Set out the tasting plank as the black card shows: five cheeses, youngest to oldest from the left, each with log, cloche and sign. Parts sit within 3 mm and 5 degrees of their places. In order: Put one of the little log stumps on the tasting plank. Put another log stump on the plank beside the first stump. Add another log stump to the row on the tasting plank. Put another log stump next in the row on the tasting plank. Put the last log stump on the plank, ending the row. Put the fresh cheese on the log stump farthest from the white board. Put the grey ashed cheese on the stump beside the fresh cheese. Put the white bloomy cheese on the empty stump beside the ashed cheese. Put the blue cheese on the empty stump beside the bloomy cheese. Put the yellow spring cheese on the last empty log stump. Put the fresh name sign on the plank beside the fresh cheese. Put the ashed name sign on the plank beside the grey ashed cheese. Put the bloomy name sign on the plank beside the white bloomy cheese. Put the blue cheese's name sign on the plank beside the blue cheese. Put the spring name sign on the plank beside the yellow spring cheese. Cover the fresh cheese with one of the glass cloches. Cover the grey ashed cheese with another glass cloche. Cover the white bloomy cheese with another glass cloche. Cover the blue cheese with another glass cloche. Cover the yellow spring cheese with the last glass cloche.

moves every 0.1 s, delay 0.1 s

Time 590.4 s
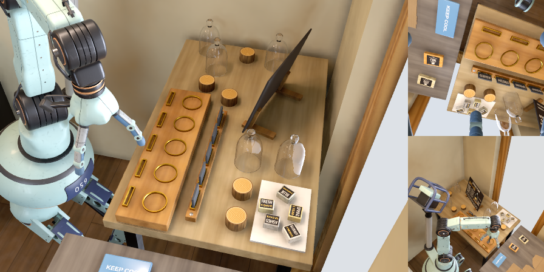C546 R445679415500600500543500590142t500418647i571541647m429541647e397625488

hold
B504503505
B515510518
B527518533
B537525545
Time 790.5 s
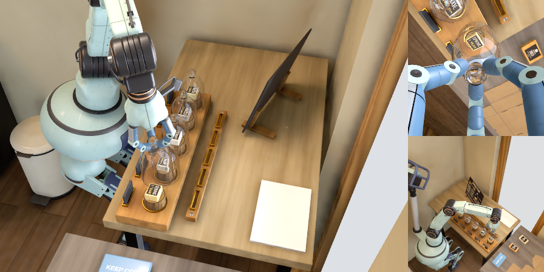C546 R470690425506600505526503404018t500482645i515508646m486508645e443635506

R496516497500499500500
R499507500
R500501501
hold
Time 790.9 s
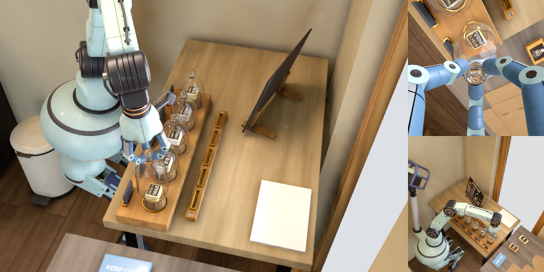C546 R467697424505600505527504404018t500482645i515508646m486508645e442636505

hold
R500503500
R501508500501499501500
R501515500
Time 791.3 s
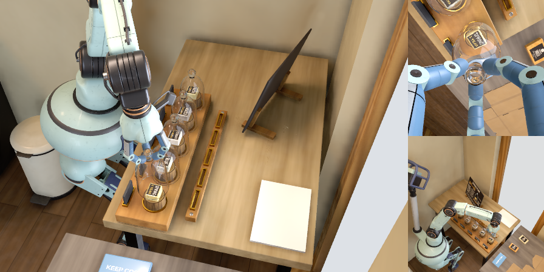C546 R467698424505600505527504404018t500482645i515508646m486508645e443636504

R500521500500500500500
R500523500
R500521500
R500518500
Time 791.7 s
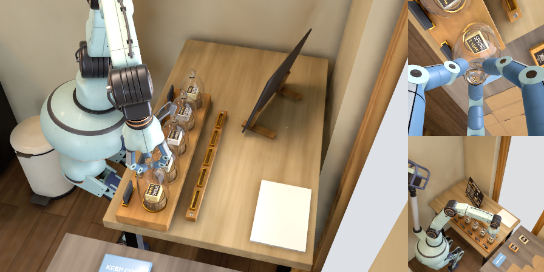C546 R468707424505600506528504404018t500482645i515508645m486508645e443636504

R500515500t500516492i484485489m515492492
R500511500
R500507500
R500504500
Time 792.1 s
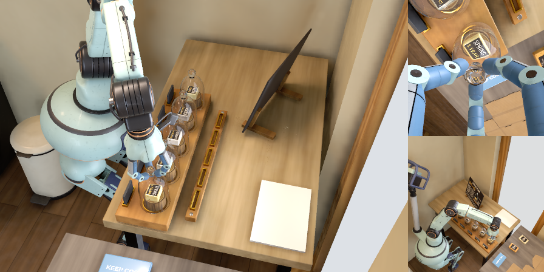C546 R468714424505600506528504404018t500482645i515508646m486508645e444637503

R500502500
Ri483486488m513491492
R500500500
hold
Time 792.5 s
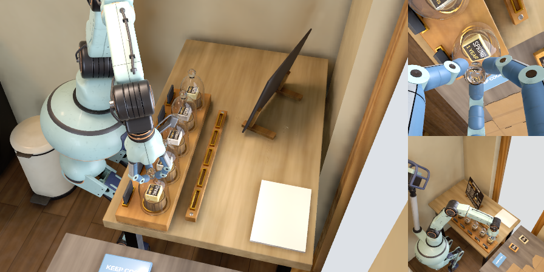C546 R468715424505600506528504404018t500482645i516508646m487508645e444637503

hold
R499498501
R499496501
R499497501
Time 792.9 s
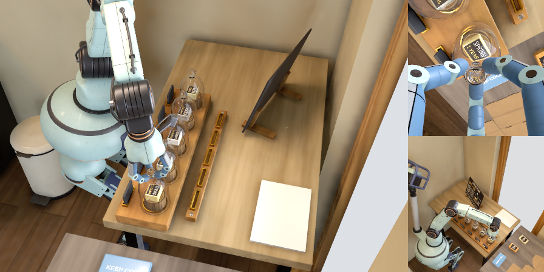C546 R467714424505600506528504404018t500482645i516508646m486508645e444637504

R499500501
R500502500
R500502500
Ri481492489m514489492
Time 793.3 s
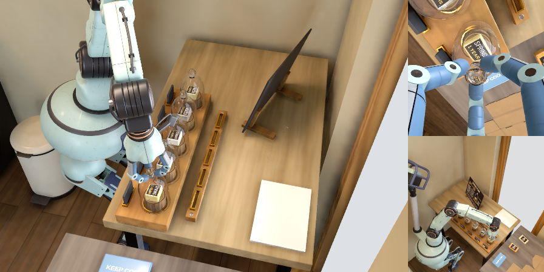C546 R467714424505600506528504404018t500483645i517504645m486508645e443637504

hold
Ri480493489
hold
hold
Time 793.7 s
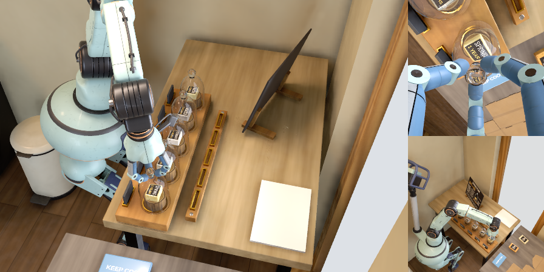C546 R467714424505600506528504404018t500483645i516505645m485508645e443636504

R500499499
R499497499i480493489m515489491
R499498499
R500500499
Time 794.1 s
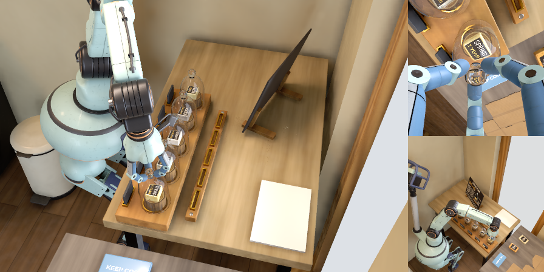C546 R467714424505600506528504404018t500483645i515507645m484507646e443637504

R500502500i483492490m518491490
R500502500
hold
hold
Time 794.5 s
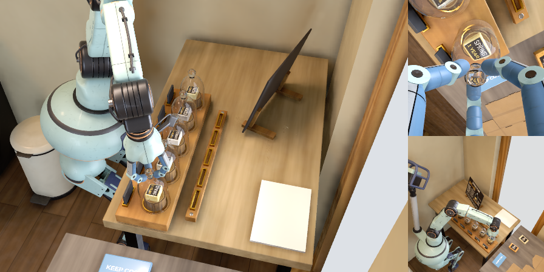C546 R467714424505600506528504404018t500483645i514507645m483507646e443637503

R500500500
hold
Rm519492489
hold
R500500500
hold
